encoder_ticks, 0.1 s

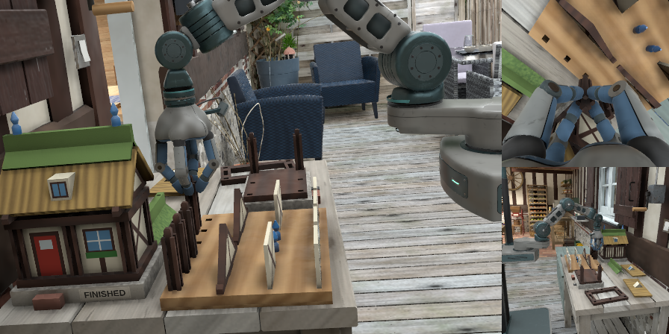R joints 27 -38 40 80 -1 60 -75, 663 11 145, 1 1 -100, 6 100 1, 15, tips 0 -17 156, 17 0 157, 0 17 156, -17 0 157. Torso joints 586. Base. Camera 459 1105 460, 7 -96 -25, -99 -5 -10
2361,1614,2499,2957,2042,2731,1189,15,0,-17,156,17,0,157,0,17,156,-17,0,157,586,0,0,2048

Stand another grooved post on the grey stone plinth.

2366,1613,2495,2965,2042,2729,1185,0,0,-5,150,-4,0,145,0,-2,145,4,0,145,586,0,0,2048
